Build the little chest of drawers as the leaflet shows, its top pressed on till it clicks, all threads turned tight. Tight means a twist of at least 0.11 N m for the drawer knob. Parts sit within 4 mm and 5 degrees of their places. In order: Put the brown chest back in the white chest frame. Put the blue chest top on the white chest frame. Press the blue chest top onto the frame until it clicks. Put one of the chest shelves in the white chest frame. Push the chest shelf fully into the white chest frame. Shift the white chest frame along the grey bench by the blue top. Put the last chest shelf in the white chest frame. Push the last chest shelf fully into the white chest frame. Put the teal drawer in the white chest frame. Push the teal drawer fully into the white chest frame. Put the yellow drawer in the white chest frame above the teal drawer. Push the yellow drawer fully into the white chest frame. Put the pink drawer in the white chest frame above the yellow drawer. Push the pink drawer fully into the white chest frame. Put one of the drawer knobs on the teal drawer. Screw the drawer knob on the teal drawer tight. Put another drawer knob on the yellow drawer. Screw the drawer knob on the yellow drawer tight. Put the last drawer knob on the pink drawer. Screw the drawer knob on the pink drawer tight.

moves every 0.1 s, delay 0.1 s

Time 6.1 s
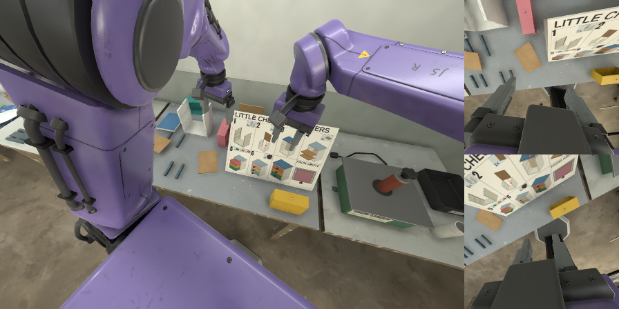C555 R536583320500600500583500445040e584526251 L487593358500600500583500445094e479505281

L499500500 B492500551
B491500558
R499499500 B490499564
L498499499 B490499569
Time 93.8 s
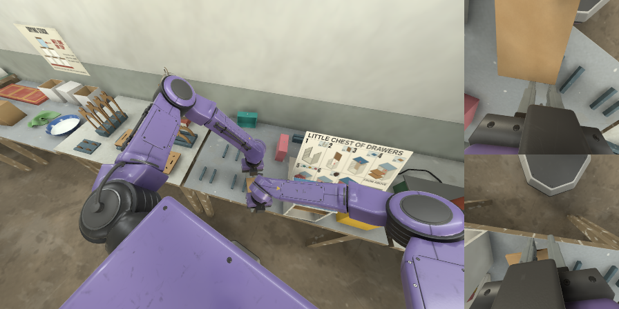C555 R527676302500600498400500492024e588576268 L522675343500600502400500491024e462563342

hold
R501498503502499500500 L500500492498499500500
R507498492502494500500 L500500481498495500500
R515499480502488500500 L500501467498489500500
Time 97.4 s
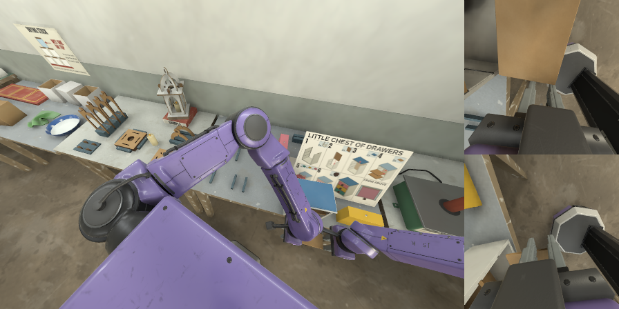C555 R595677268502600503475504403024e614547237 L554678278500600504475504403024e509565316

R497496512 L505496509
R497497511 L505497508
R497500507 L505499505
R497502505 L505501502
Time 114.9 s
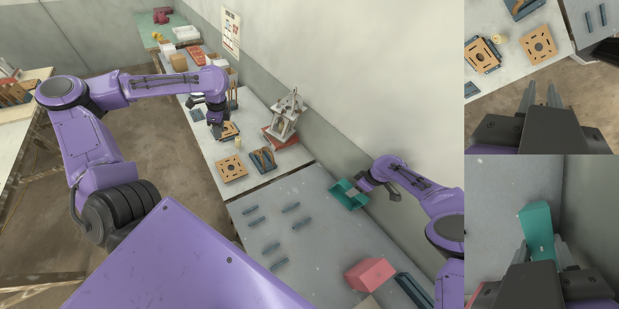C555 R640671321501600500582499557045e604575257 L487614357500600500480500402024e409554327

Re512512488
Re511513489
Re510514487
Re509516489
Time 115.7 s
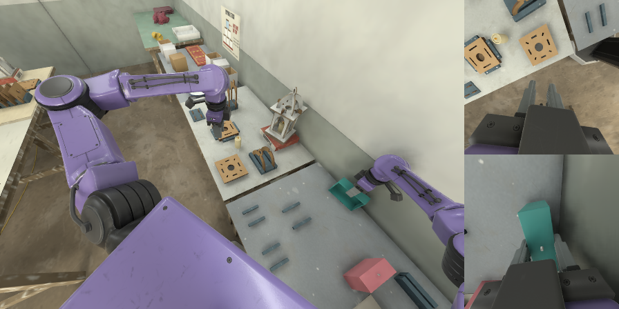C555 R639669321501600500582499557045e610581249 L487614357500600500480500402024e409554327

R474442496502502508500
R462437498504503510500
R453438501505503511500
R446442507508504510500e511468476
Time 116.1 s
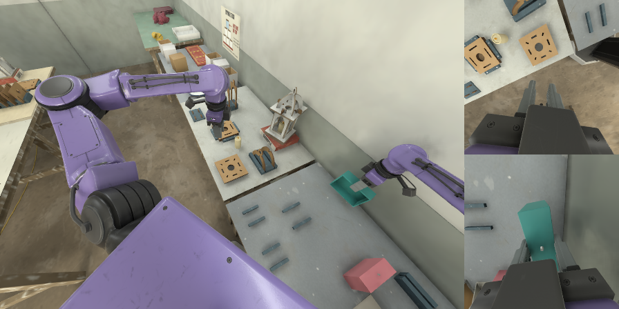C555 R631651320493600504584504555045e616570242 L487614357500600500480500402024e409554327

R442446511510506509500
R439449513513509508500
R438451511515515509500
R438452504517523513500
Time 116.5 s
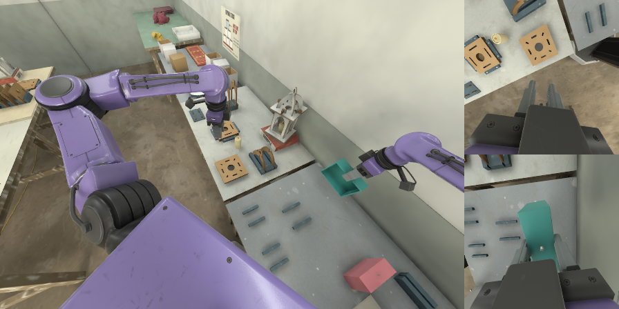C555 R613633323485597516587505549045e619559234 L487614357500600500480500402024e409554327

R444453494519532516500e511479451
R460454480519539519500e512482437
R478456466518543519500e510487425
R498457453516543517500e506493415
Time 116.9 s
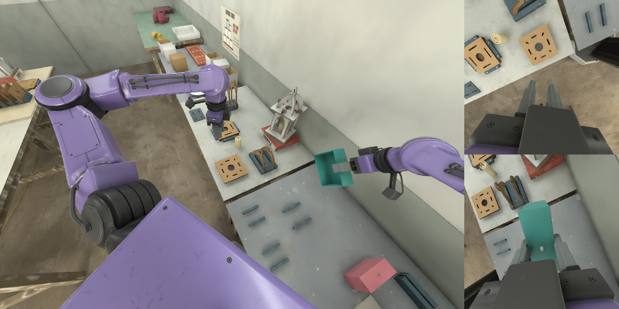C555 R597618321481588543598513517045e623551220 L487614357500600500479500402024e409554326

R512459445515542512500e501505409
R521460442514538506500e496520410
R523463445513534501500e493536420
R522469454510527498500e492542438
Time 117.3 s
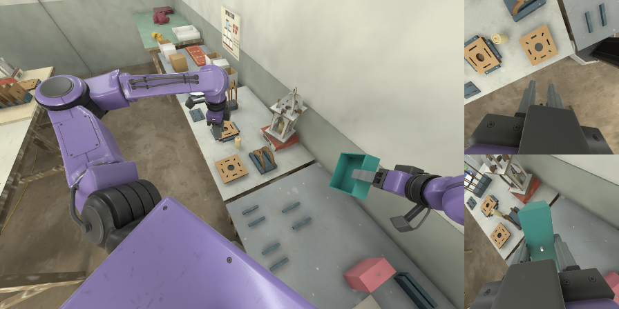C555 R601604304496577564593526475045e624551192 L487614358500600500479500402024e409554327

R518477465507520497500
R512487480504512498500
hold
hold
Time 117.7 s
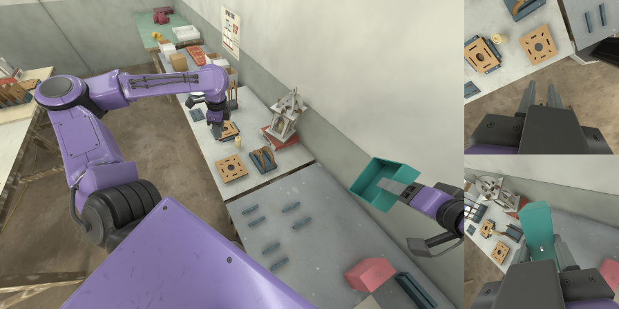C554 R606596293512571570587527458045e621563174 L487614358500600500480500402024e409554327

hold
R500500499
hold
hold
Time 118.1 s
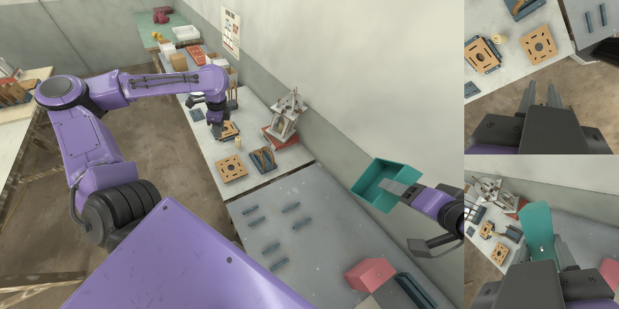C555 R606596293513571569586527457045e621564174 L487614357500600500480500402024e409554327

B499500496
B495500488
B491500476
L500499498 B486500465
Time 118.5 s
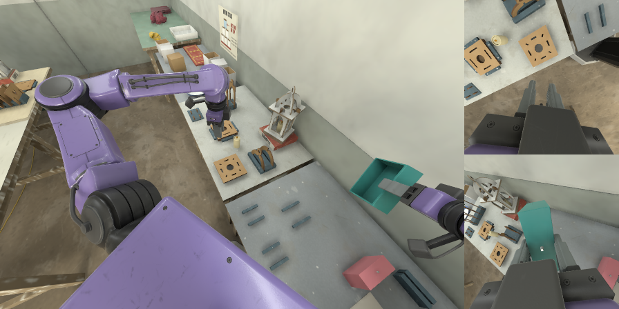C555 R606596292513571569586526457045e622564174 L487614357500600500480500402024e408554326

R500499496 B482501454
L501499498 B477501444
B474501436
B472502430
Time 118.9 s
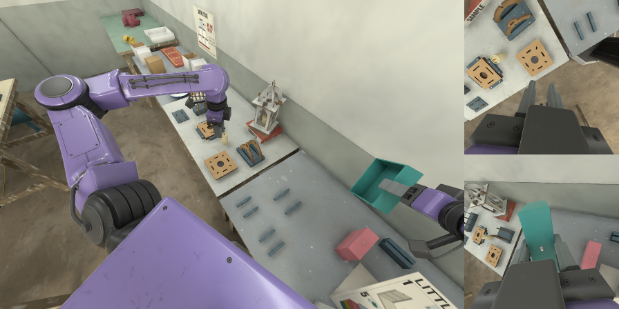C555 R606596292513571569586527457045e623564177 L487614357500600500480500402024e407554326

R499499499 L500499500 B470502423
R500499499500501500500 B468502418
B466503417
L500500499 B466503414
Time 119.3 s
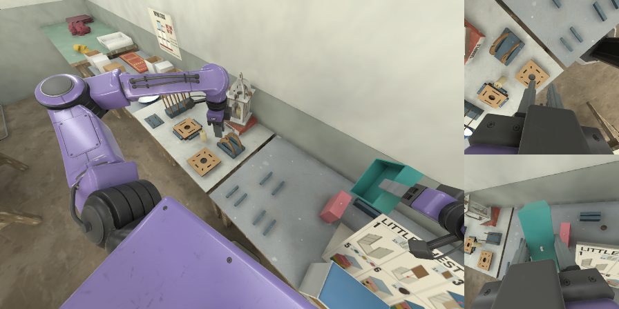C555 R606596292513571569586527456045e623564178 L488614357500600500480500402024e407554326

B466503415
B467503419
B468502422
B471502427
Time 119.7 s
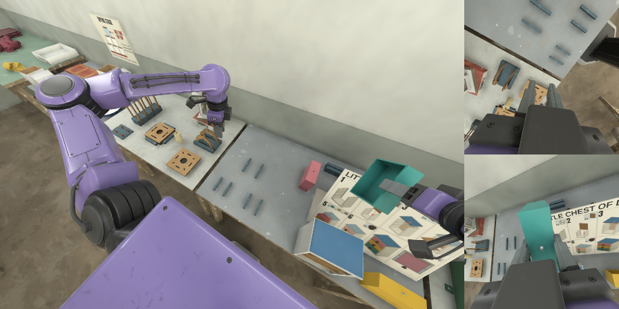C554 R607596292513571569586527456045e623564179 L488614358500600500480500402024e407554326

B474502433
L499500501 B477502440
B480501451
R499500501 L499500501 B484501462
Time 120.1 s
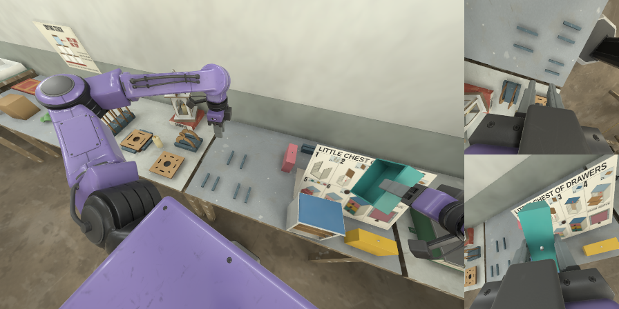C554 R607596292513571569586527456045e622564177 L488614358500600500479500402024e408554327

L498500501 B489501472
R498500502 B494501483
R499500503500499500500 L498501501
hold
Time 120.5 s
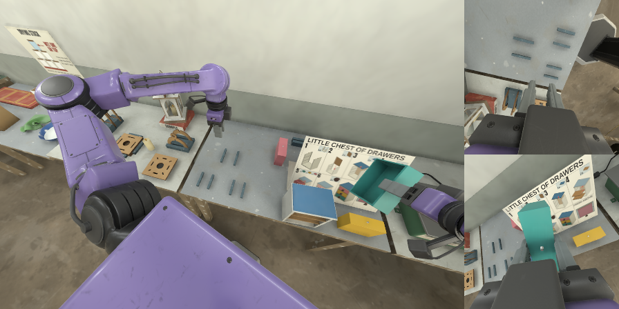C554 R606596292513571569586527456045e621564174 L488613358500600500480500402024e410554327

hold
hold
hold
R512507493503503502500 B500500500
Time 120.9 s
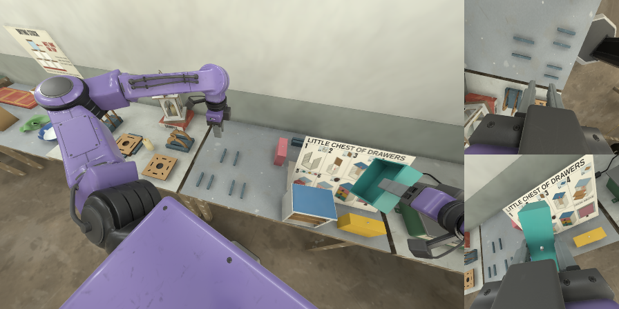C555 R606596292513571569586527457045e621564173 L487614357500600500479500402024e409554326

R525515488507506505500
R541528479512510509500
R549538471515512512500
R550547463517513514500
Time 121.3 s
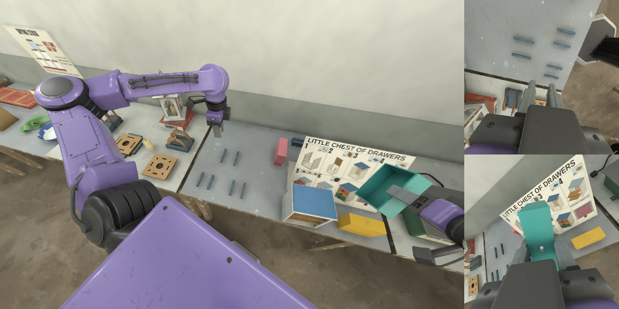C555 R615601288513566574581536454045e618574167 L487614357500600500480500402024e409554326

R546553459517514514500
R537558457517513515500
R528561457517513515500
R516565458518511516500e436523472
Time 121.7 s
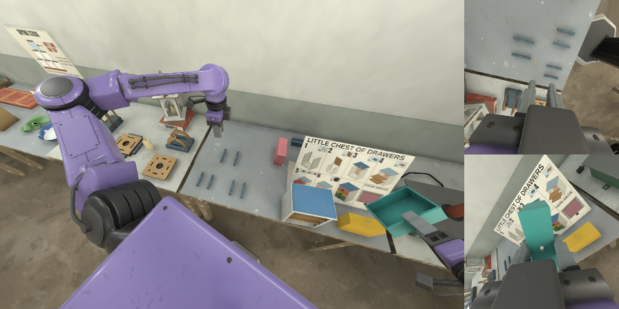C555 R629619276514552584566558452045e599599152 L487614357500600500480500402024e409554327

R506567459518511517500e447507475
R495569460518510517500e449507482
R485568463517510517500e444520493
R472563471517508516500e449520497
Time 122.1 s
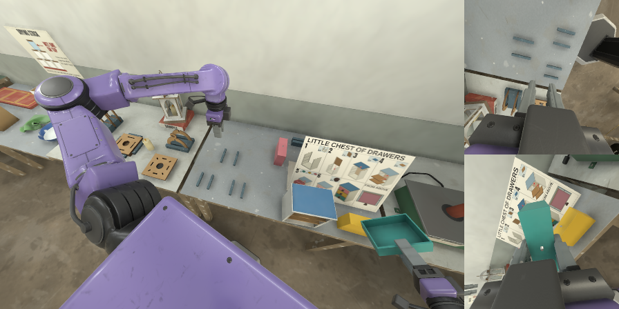C555 R631641262516537591547579460045e579606143 L487614357500600500480500402024e409554327

R462557480517506516500e465510498
R452553487517505516500e482500497
R445551491517505517500e491500499
R438547496517505518500e495505502
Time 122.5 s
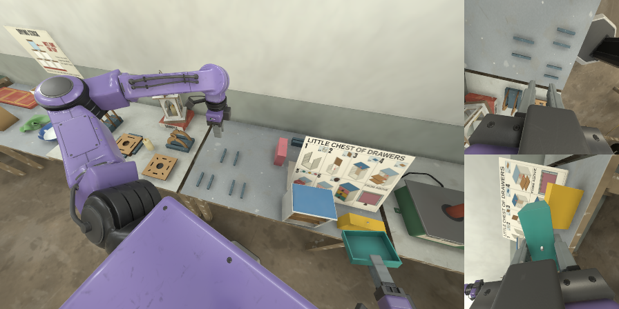C555 R618661255517522596528592474045e565611142 L487614357500600500480500402024e409555327

R433542501518504518500e498511506
R429536506516503516500e501515510
R427533510513502513500e503517513
R428529514509501509500e504519515
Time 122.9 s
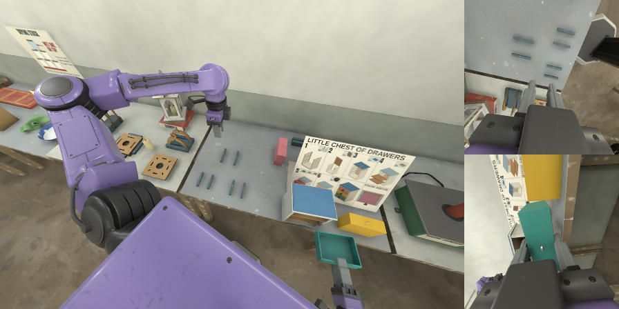C555 R596675256519506598508599492045e563613144 L487614357500600500480500402024e409554327

R431526516505500506500e506520517
R447519518e507519518
R467511521501499502500e509516517
R486505518e508511513
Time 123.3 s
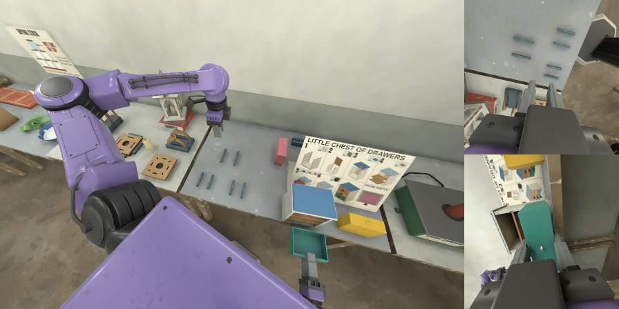C555 R575683261520502598501600498045e564620149 L487614357500600500480500402024e409554327

hold
hold
hold
hold
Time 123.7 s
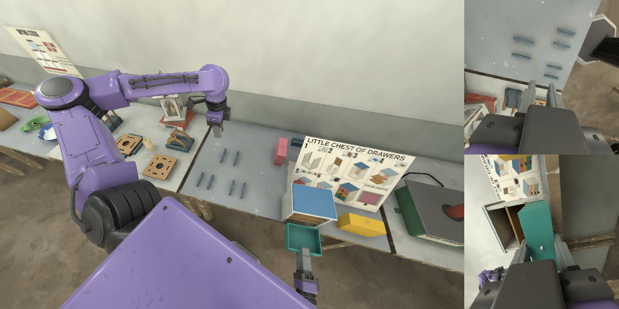C555 R572684265519501598500600498045e566623152 L487614357500600500480500402024e409554327

R501499504499500500500
R502499509498500501500e506501502
R503499512e509503505
R503499513e510504507
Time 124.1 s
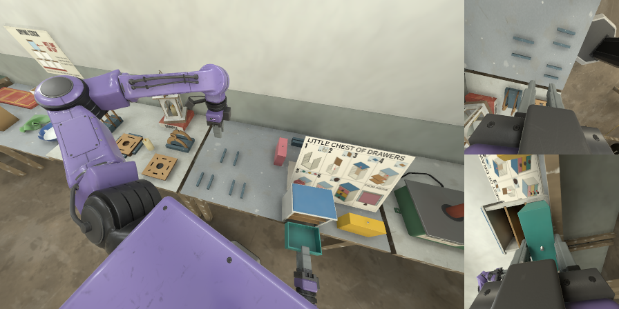C555 R573684266519503598500600497045e566623152 L487614357500600500480500402024e409554327

R503500513500499500500e509505508
R503499513e507505508
R502499510e505504506
Re502502503
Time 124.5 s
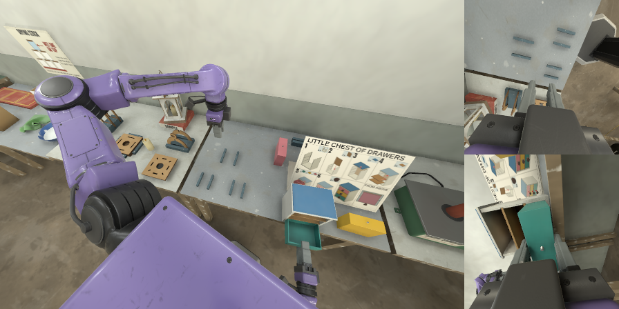C555 R574684271518503598500600497045e570625155 L487614357500600500480500402024e409555327

hold
hold
hold
R502500509e505504506
R504500518e509508512
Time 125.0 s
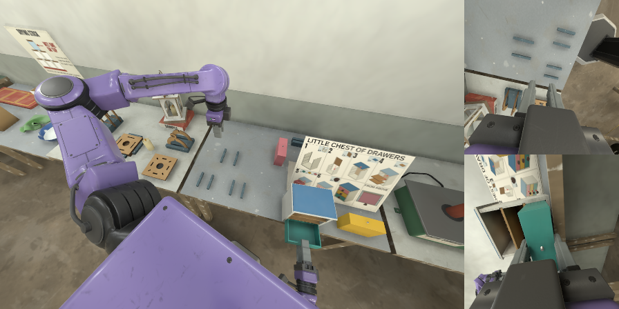C555 R574684271518503598499600497045e570625156 L487614357500600500480500402024e409555327

R506500527e513511518
R506500529e513512519
R506499529e514511520
R505499526e513509519
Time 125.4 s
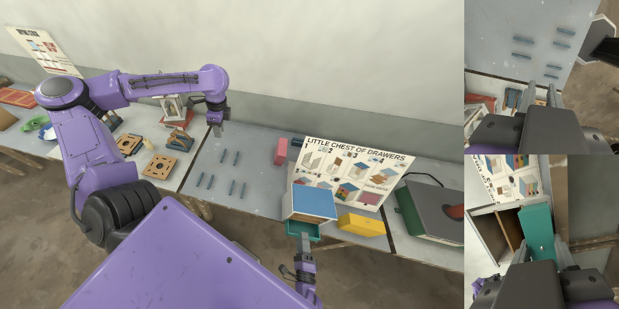C555 R576684280518503598499600497045e573628160 L487614357500600500480500402024e409554327

R503499518e509506514
R502500509e505503507
Re502501502
hold
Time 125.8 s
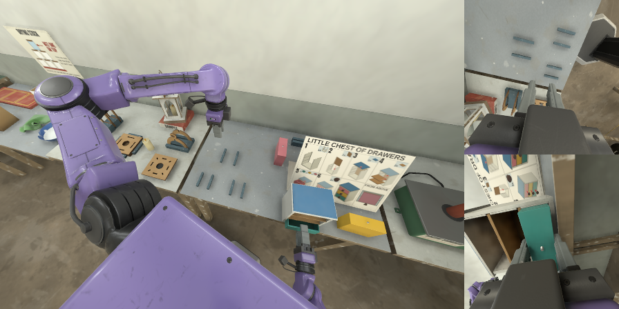C555 R577684285518503598499600497045e576630165 L487614357500600500480500402024e409554327

R500499500
hold
R500500500500500500513
hold
hold
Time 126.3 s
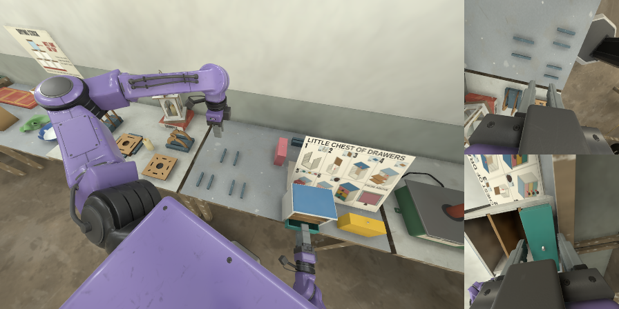C555 R577683286518503598499600497058e577630166 L487614357500600500480500402024e409554327

hold
R499500496
R498500490
R497500485
R496500482
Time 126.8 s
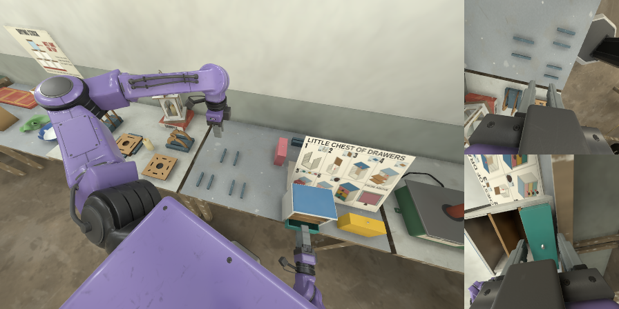C555 R576684284518504598499600496058e577630165 L487614357500600500480500402024e409554327

R497500484
hold
hold
R500499500
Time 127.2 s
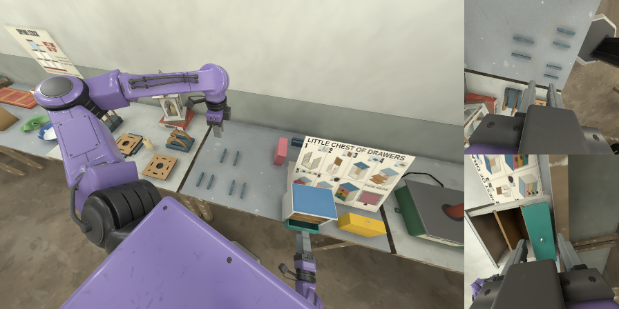C555 R575684279518504598499600496058e577628162 L487614357500600500480500402024e409554327

hold
hold
R500500500500500500464
hold
hold
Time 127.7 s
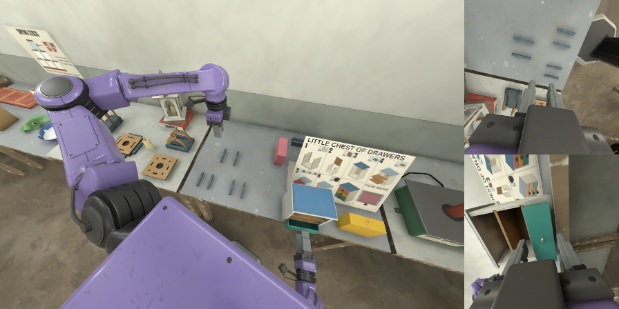C555 R575683279518504598499600497041e577628162 L487614357500600500480500402024e409554327

hold
hold
R500501504502501500500
R500502510504501499500
R501501518
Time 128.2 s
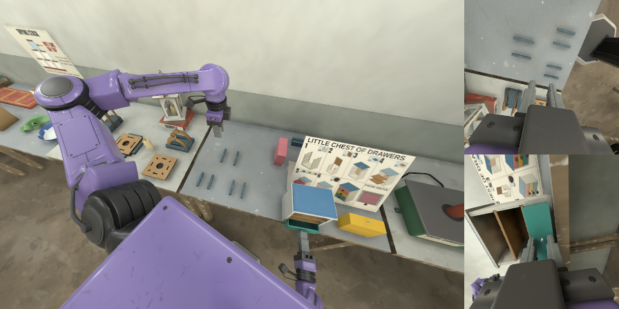C555 R576684279518503598499600497022e577628162 L487614357500600500480500402024e409554327

R503501524
R504500523
R504500519
hold
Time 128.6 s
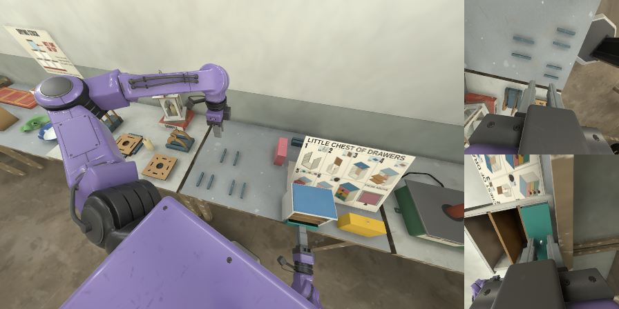C555 R576684286519500598500600500022e575632167 L487614357500600500480500402024e409554327

R501500505
hold
hold
R497500486
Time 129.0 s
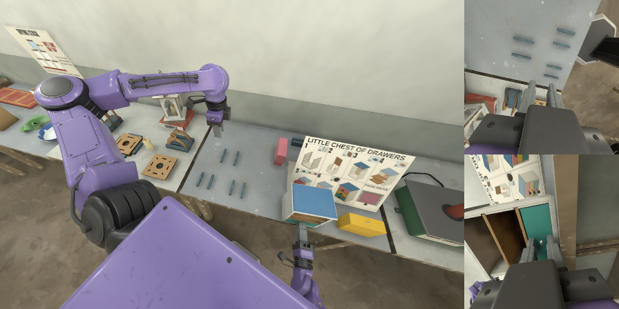C555 R577684289519500598500600500022e575633169 L487614357500600500480500402024e409554327

R497498473e507487483
R508488462501496500500e523474475
R524474463502492499500e542462475
R542462468502487498500
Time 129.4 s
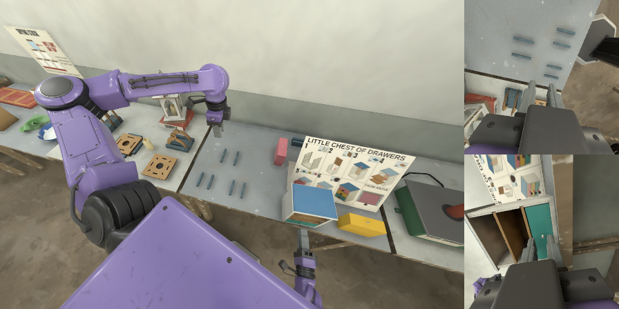C555 R578682280517500599500600500022e577629164 L487614357500600500480500402024e409554327

R551455475501483498500
R555452479497480499500
R555451481492478501500
R555456482483477503500
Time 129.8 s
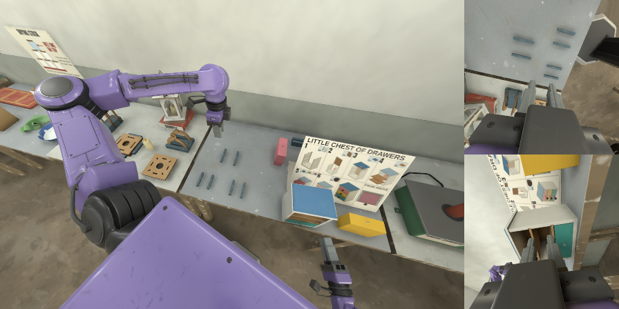C555 R593668272498501600502600499022e597611159 L487614357500600500480500402024e409554327

R553462484475476505500
R555471489465480506500e548380555
R559479492456485506500e531379572
R564485499449494504500
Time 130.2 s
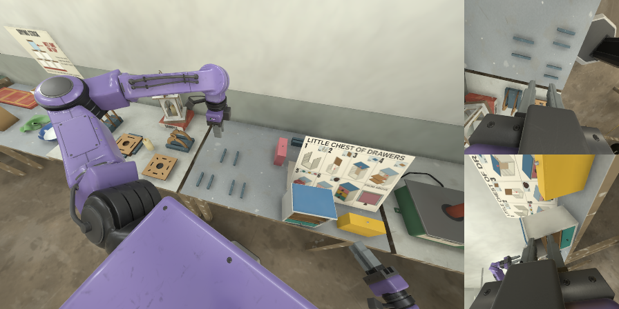C554 R612656266472529592500595470022e619575168 L487614358500600500480500402024e409554327

R568489506446503501500
R568490519446512496500
R564491532447518491500
R548495545450521488500e446464637
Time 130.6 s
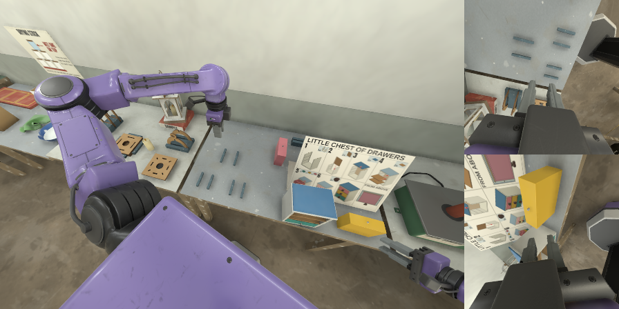C554 R633653268474575560496562421022e621541200 L487614357500600500480500402024e409554327

R527502553452523486500e433491633
R502510548458522487500e432511612
R485516534465518490500
R481515518476512494500
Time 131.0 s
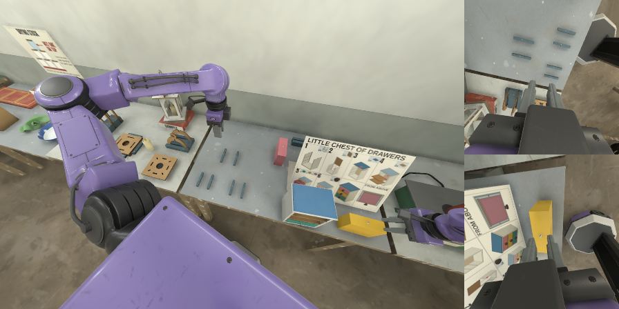C555 R642654282495599516480515403022e602533243 L487614357500600500480500402024e409554326

R487510507487506497500
hold
hold
hold
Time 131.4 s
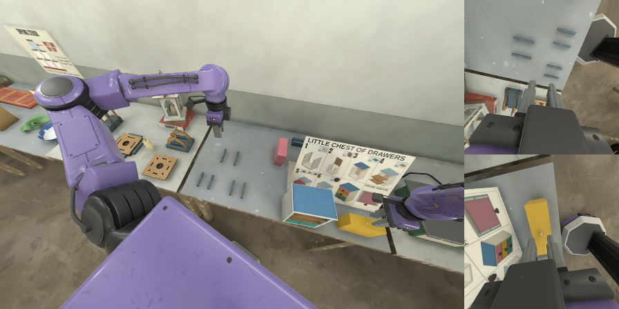C555 R637657286500600500473500404022e590539258 L487614357500600500479500402024e409554327

hold
R500500500500500500540
R500500500500500500540
R500500500500500500540
